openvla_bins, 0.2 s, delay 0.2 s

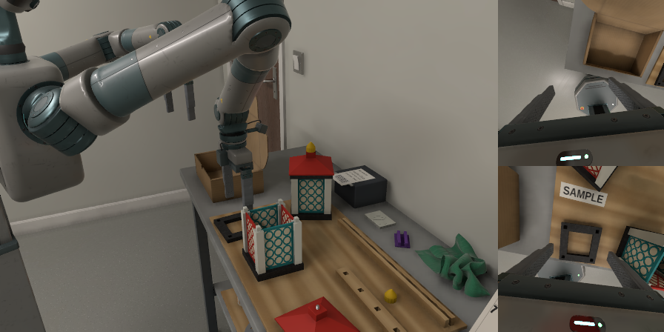R -28 100 1129, 6 92 39, 39 34 -86, 128. L -232 -182 1424, 5 91 41, 64 28 -72, 128. Base. Camera 633, -5 -91 -40

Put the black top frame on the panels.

128 130 128 128 128 128 254 128 128 128 128 128 128 255 128 128 128
